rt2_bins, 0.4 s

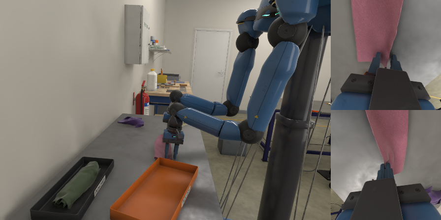R 464 -153 42, 14 1 -99, 99 9 14, 4. L 438 56 14, 7 0 -100, -99 -10 -7, 31. Base. Camera 417 973 469, 6 -97 -24, -100 -8 5

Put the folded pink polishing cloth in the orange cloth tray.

0 128 128 128 128 128 128 249 131 128 128 129 128 128 201 128 128 128
